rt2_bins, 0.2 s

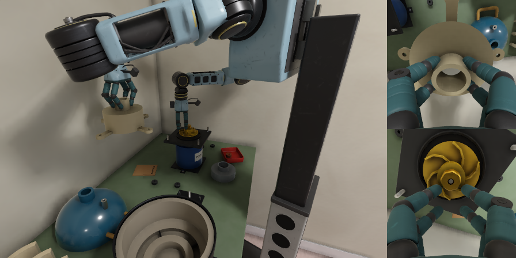R 434 -42 222, 1 0 -100, -66 75 -1, 27, tips 19 -21 131, 19 22 131, -19 21 131, -19 -21 131. L 465 245 396, 0 0 -100, -17 99 0, 30, tips 18 23 130, 19 -23 130, -19 -25 130, -19 24 130. Base. Camera -152 631 594, 56 -73 -40, -80 -61 -1

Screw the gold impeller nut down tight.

0 127 128 127 128 128 135 188 128 125 128 128 130 128 128 131 128 128 125 128 128 128 128 128 128 128 222 128 128 128 128 128 128 128 128 128 128 128 128 128 128 128
